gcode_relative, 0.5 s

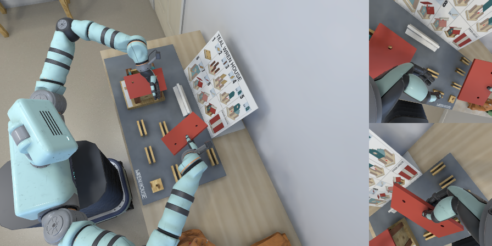R 592 -68 218, 3 94 -35, 32 -34 -88, 4, tips 13 31 104, 21 47 105, 6 47 105. L 526 152 217, -10 -97 -23, -33 -18 93, 27, tips 12 -19 105, 17 -59 105, 3 -59 106. Base. Camera 419 -295 1044, 20 33 -92, 94 -33 9

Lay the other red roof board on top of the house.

T1 G91 G1 X-39.1 Y24.2 Z-0.1 A9.4 B11.7 C-11.0 S0.0
T2 G91 G1 X9.1 Y-43.3 Z-12.8 A-13.7 B13.8 C3.5 S29.3
T2 M100 (thumb) -0.1 1.2 0.0
T2 M100 (index) 0.0 -1.0 0.0
T2 M100 (middle) 0.0 -1.0 0.0
